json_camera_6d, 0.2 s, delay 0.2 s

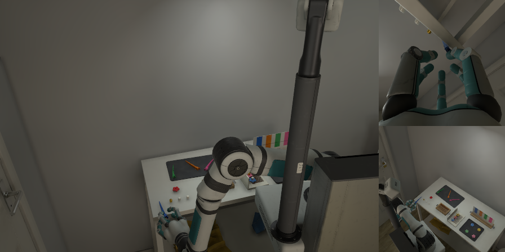R -92 379 1224, -43 -28 86, -90 2 -44, 39, tips 0 -28 147, 26 -8 147, 16 22 146, -16 22 146, -26 -8 147. Base. Camera 1733, -4 -89 -46
{"arm": {"position": [-0.092, 0.379, 1.224], "rotation": [-0.106, 0.959, 0.261, -0.898, 0.020, -0.439], "gripper": 0.039, "thumb": [0.000, -0.028, 0.147], "index": [0.026, -0.008, 0.147], "middle": [0.016, 0.022, 0.146], "ring": [-0.016, 0.022, 0.146], "little": [-0.026, -0.008, 0.147]}, "base": [0.000, 0.000, 0.000]}

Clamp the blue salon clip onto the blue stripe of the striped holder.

{"arm": {"position": [-0.098, 0.396, 1.255], "rotation": [-0.105, 0.959, 0.262, -0.891, 0.026, -0.453], "gripper": 0.039, "thumb": [0.000, -0.028, 0.147], "index": [0.027, -0.008, 0.147], "middle": [0.016, 0.022, 0.146], "ring": [-0.016, 0.022, 0.146], "little": [-0.026, -0.009, 0.147]}, "base": [0.000, 0.000, 0.000]}
